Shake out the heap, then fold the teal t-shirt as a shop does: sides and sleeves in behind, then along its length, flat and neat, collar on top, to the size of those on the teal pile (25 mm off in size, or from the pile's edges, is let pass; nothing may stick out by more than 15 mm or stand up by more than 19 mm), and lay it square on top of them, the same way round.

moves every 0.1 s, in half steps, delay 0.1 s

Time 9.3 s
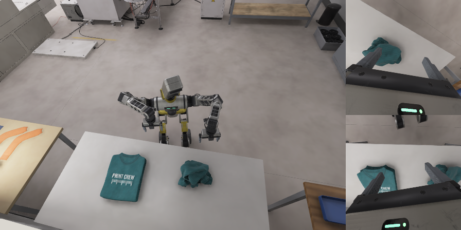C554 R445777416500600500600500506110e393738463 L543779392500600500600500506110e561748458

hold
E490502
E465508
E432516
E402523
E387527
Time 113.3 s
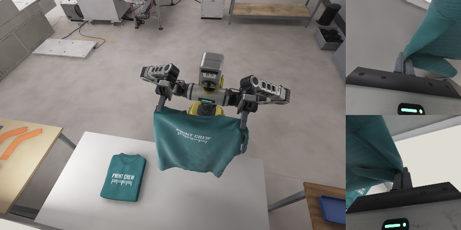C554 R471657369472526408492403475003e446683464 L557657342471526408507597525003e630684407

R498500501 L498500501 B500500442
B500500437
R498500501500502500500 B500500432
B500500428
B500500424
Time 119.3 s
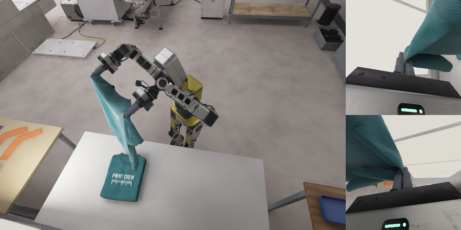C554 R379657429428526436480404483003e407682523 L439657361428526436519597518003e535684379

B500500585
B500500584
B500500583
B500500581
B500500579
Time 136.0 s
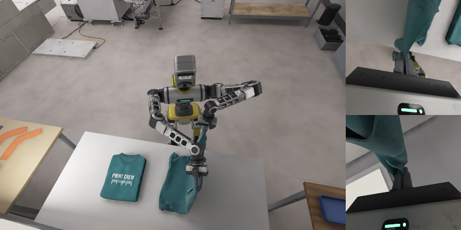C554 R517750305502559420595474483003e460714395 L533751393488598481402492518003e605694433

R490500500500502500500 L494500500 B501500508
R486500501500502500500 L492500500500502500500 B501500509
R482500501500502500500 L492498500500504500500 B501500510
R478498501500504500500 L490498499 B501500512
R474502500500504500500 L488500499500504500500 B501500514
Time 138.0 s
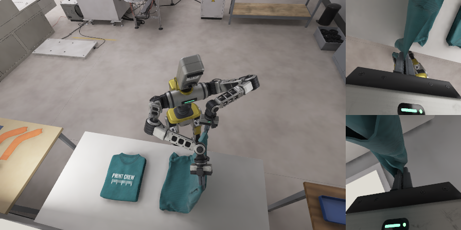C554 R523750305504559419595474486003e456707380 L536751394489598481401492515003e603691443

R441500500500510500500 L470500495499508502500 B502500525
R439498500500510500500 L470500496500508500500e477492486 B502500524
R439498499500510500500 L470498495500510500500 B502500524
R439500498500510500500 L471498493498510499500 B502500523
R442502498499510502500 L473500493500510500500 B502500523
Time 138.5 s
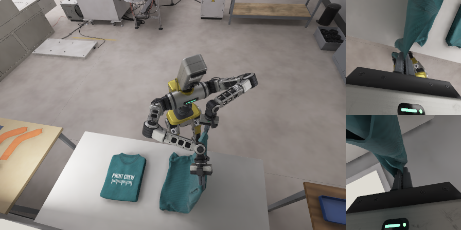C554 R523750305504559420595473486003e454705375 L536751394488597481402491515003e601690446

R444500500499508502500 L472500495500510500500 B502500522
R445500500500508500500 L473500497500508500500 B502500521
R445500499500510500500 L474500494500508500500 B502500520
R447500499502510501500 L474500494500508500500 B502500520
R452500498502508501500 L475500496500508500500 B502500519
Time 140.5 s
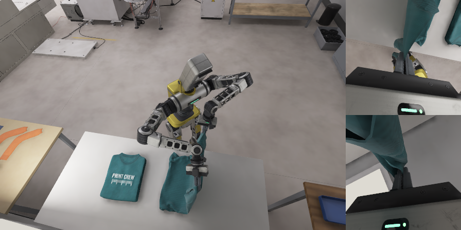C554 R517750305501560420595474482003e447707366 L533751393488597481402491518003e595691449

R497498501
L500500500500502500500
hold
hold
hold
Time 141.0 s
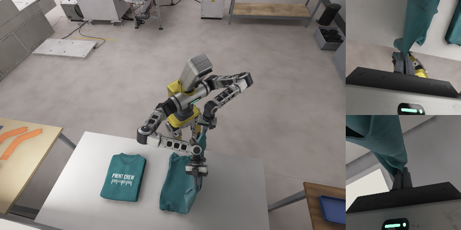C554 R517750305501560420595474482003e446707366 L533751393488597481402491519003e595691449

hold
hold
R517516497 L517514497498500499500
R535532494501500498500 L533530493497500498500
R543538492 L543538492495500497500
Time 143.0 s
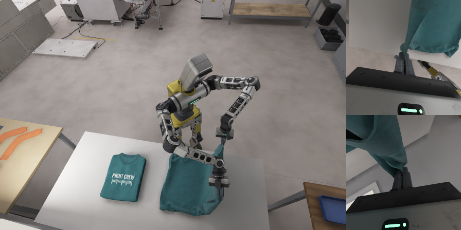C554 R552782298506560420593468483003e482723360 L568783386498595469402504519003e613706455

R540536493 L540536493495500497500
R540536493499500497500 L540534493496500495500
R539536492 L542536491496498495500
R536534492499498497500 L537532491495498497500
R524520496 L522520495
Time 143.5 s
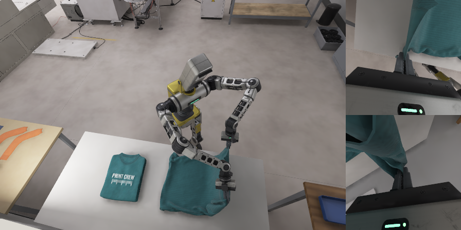C554 R564793296507561421592466482003e497734363 L580794384501594465402508518003e617712457

L507506500
R500498500
hold
hold
E496505
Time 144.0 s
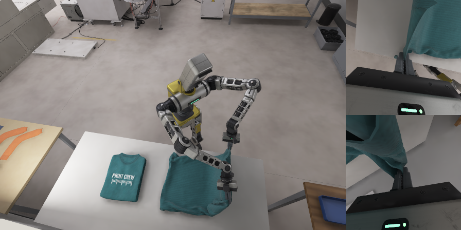C554 R565794296507560421592466483003e498734364 L581794384502594465402509518003e617712457

E478524
E451554
E427582
E417593
E427581
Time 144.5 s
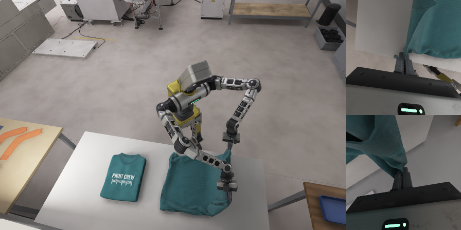C554 R565794296507560421592466483003e498734364 L581794384502594465402509518003e617712457

E453552
hold
hold
hold
hold
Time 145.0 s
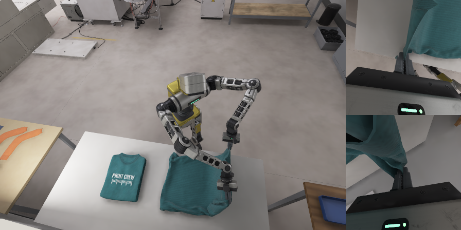C554 R565794296507560421592466483003e498734364 L581794384502594465402509518003e617712457

hold
hold
hold
hold
hold
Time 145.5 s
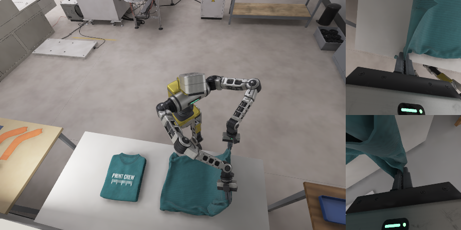C554 R565794296507560421592466483003e498734364 L581794384502594465402509518003e617712457

hold
hold
hold
hold
hold
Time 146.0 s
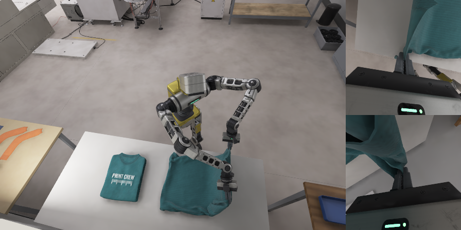C554 R565794296507560421592466483003e498734364 L581794384502594465402508518003e617712457

hold
hold
hold
hold
R500498498
Re502500500 L500498500e500502502
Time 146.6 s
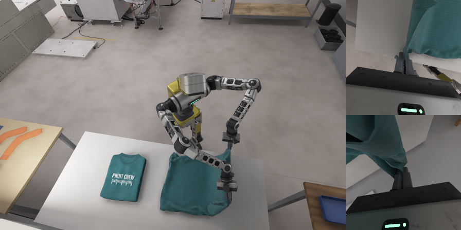C554 R565794296507560421592466483003e498734364 L581794384502594465402508518003e617712457

Re500502500 Le499506506
Re498506500 Le499510508
Re496510499 Le499512508
Re494512499 Le499514508
Re494514499 L500498500e500518510
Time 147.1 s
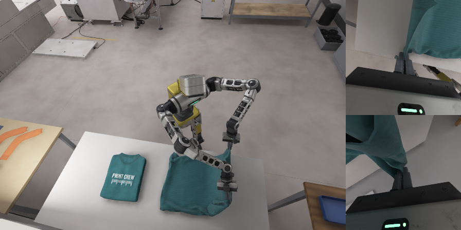C554 R565793296507560421592466483003e497736364 L581794384502594465402509518003e617714458

Re494516499 Le500520512
Re494518501 Le498522512
Re494520501 Le498524512
Re494520501 Le498524512
R500498500e496520501 Le498524510
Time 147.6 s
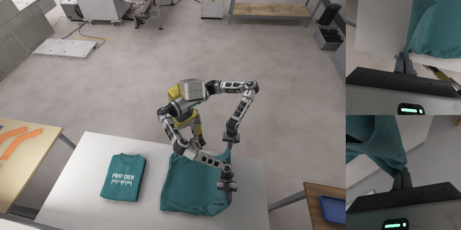C554 R565793296507560421592466483003e496740364 L581794384502594465402509518003e617720461

Re495518503 Le496524510
Re495520503 Le496526510
Re497522504 Le496528510
Re497524504 Le496528510
R500500500e497524504 Le494528509
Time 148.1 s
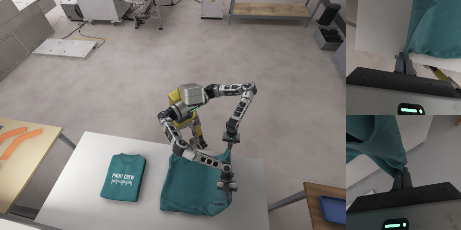C554 R565793296507560421592466483003e494746364 L581794384502594465402509518003e616727464

Re497526504 Le494528509
Re499526504 Le495530507
Re499522504 L500500500e495526505
R500500500e499518504 Le495520503
Re501514504 L500502500e497516504
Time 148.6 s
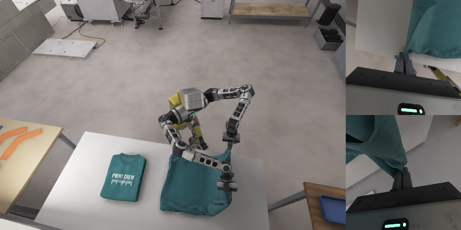C554 R565793296507560421592466483003e494752366 L581794384502594465402509518003e615735466

R500502500 Le498512502
Re500510502 Le498510502
hold
hold
hold
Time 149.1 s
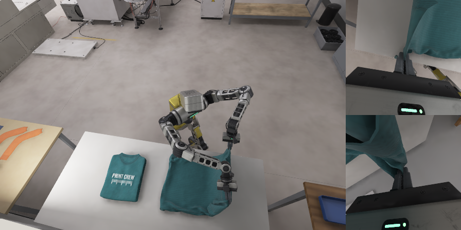C554 R565794296507560421592466483003e494755366 L581794384502594465402508518003e614738467

hold
hold
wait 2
R496500499 L498500498 B500500502
R494500497500502500500 L496500497500502500500 B500500504
R492500497 L496500497 B500500506
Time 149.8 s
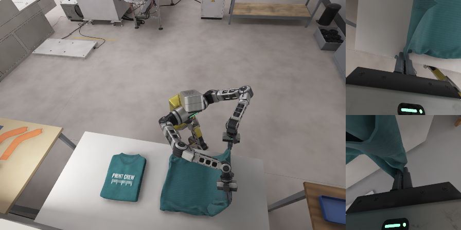C554 R565794296508560421593466483003e494755366 L581794384502594465402508518003e614738467

R490500496 L496500497 B500500508
R485500495500502500500 L493500495500502500500 B500500511
R481500493500504500500 L489500492500504500500 B500500513
R477500492500504500500 L488500490500504500500 B500500514
R471500490500504500500 L486498487498504500500 B500500516
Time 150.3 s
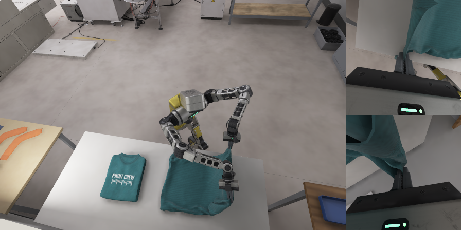C554 R568794297509561421593466484003e495755365 L583794385502594465402508517003e613738469

R464500488500506500500 L483498484498506498500 B500500518
R462500488500506500500 L481500484500506498500 B500500519
R459500484500506500500 L479500483500506500500 B500500520
R456500485500508500500 L478500482500508500500 B500500521
R453500483500508500500 L477500479500508500500 B500500522
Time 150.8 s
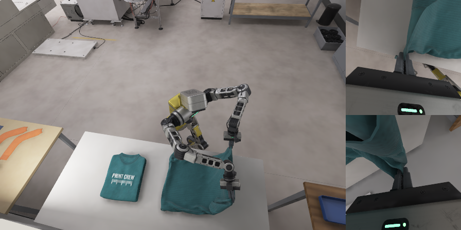C554 R571793298510561421593466485003e496753361 L584794386503594465402509516003e611738472

R451500482500508500500 L475500478500508500500 B500500523
R447500482500508500500 L473500477500508500500 B500500524
R445500482498508499500 L474500477500508500500 B500500524
R445500481498510499500 L472500476498510499500 B500500524
R444500480500510500500 L470500476498510499500 B500500524
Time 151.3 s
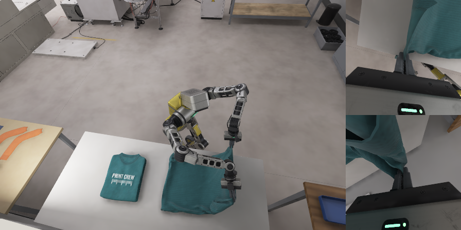C554 R572793298511560421593465487003e496752358 L585794387503594465401509514003e608739473

R443500480500510500500 L471500476500508500500 B500500524
R444500479500510500500 L471500475500508500500 B500500523
R443500480500508500500 L473500476500510500500 B500500522
R444500479500508500500 L474500475500510500500 B500500521
R445500481500510500500 L473498477500508500500 B500500520
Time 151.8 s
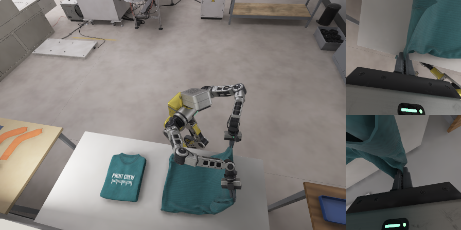C554 R572794299511560421593465487003e495752354 L585794387503594465401509515003e604740475

R449500482499508502500 L475498479498508499500 B500500519
R453500483499508502500 L477500479498508499500 B500500517
R456500484500508500500 L477500479500508500500 B500500516
R458500484500506500500 L478500481500506500500 B500500514
R462500486500506500500 L481500485500506500500 B500500512
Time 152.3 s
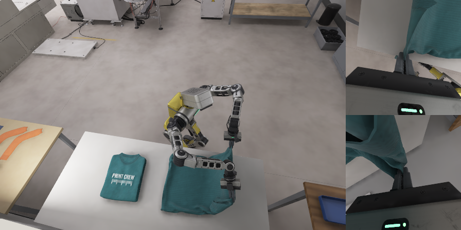C554 R571793298510560421593466486003e494753352 L584794386503594465402509516003e601741475

R466500487500506500500 L483500486500506500500e488498489 B500500510
R471500490500506500500e479496500 L485500487500504500500 B500500508
R475500492500504500500 L488500488500504500500 B500500506
R481500493500504500500 L489500491
R479500492 L491500492500502500500 B500500501
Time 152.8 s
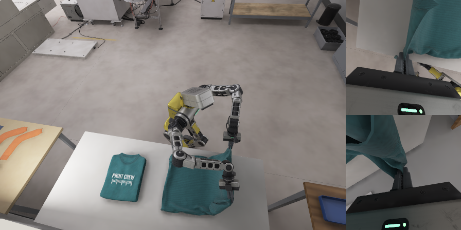C554 R568794297509560421593466484003e492753350 L583794385502594465402509517003e598741474

R476500493500504500500 L488498493498504499500 B501500502
R476500497 L484500495 B502500505
R478500501500502500500 L485500498500502500500 B504500509
R476500501500502500500 L484500500500502500500 B506500512
R468500499500504500500 L479500499500504500500 B507500514
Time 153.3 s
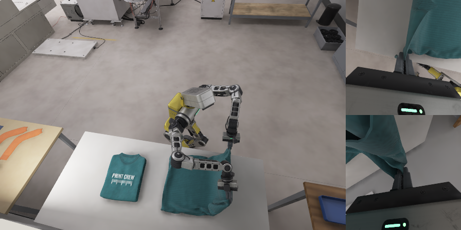C554 R567793297508561421593466484003e490754348 L582794385502594465402509517003e598741474

R461500499500504500500 L473500497500504500500 B508500517
R452500500500506500500 L468498498500506500500 B509500519
R446500498499506502500 L465500495500506500500 B510500521
R440500495499506502500 L461500493500506500500 B510500522
R435500495500508500500 L459500492500508500500 B510501522
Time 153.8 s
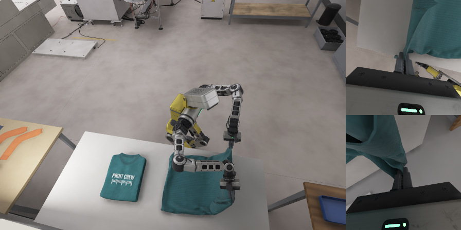C554 R570793298510560421593466486003e492756344 L584794386503594465402509515003e599741475

R434500495500510500500 L457500491500508500500 B511501522
R434500494500510500500 L457500490500508500500 B511500521
R433502490500508500500 L459498488500508500500 B510500520
R434500489500508500500 L459498487500508500500 B508500518
R440500494500508500500 L464500490500508500500 B507500516
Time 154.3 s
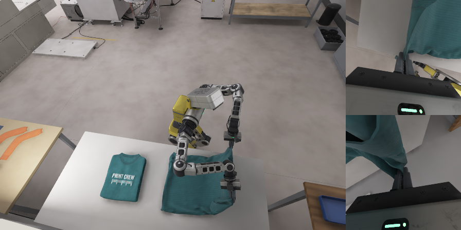C554 R570794297510561421593466486003e493765339 L584794386503594465402509515003e600740475

R449500495500506500500 L470500489499506502500 B506500514
R456500493500506500500 L474500490499506501500 B505500511
R463498493499506501500 L478500491500506500500 B504500507
R470500494499506501500 L486500492 B502500504
R479500494 L490500493500504500500
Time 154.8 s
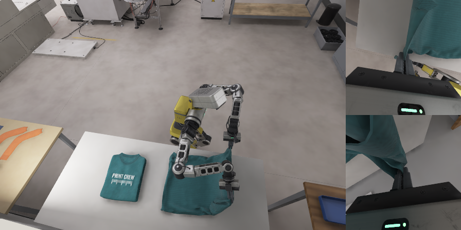C554 R567794297508560421593466484003e492772338 L582794385502594465402508517003e600741474

R484500496500502500500 L491498495
R489500498 L493500496
R494500497
hold
hold
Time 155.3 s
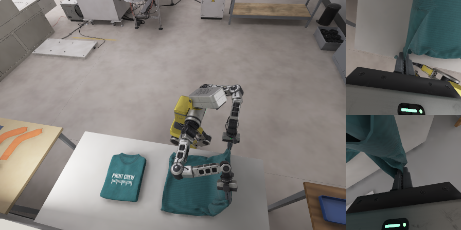C554 R565794296507561421593466483003e490774338 L581794384501594465402508518003e599741473

hold
R500500500
hold
hold
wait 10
R519516488499500501500 L519514488496500502500
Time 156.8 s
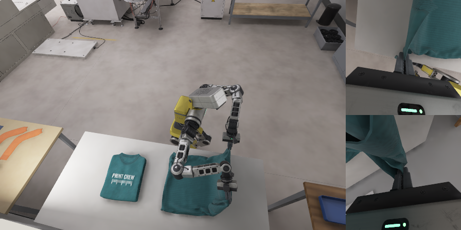C554 R565794296507561421593466483003e490774338 L581794384501594465402508518003e599741473

R540532475499500504500 L540530478492500500500
R550538470 L553538473490502502500
R547536473500500503500 L549536474490502502500
R545534476500500503500e549490494 L545534476489500500500
R543534475499500504500e551496496 L545534476489500500500
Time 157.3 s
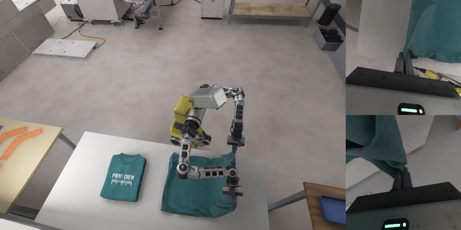C554 R574801290505560421593469483003e499768337 L590802379500591459402508519003e603748472

R542532476e549496497 L545532476490500502500
R542530479497500503500 L543532480490500502500
R541530483 L541530483489502500500
R539530485499500504500 L541528483489502500500
R538526486499500504500 L539526485490500502500
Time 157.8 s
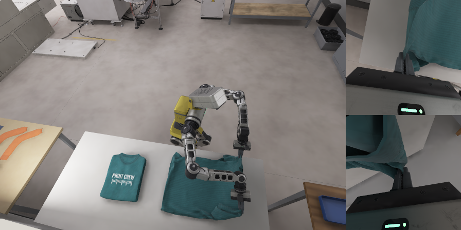C554 R586810285503560420594472482003e513767337 L602810373498587450402509518003e607757472

R536526488499500504500 L539526487490500502500
R536526490 L536526490493500502500
R535524492499500501500 L535524492494500503500
R534522493497500503500 L534522493496500504500
R534524493 L534522493497500506500
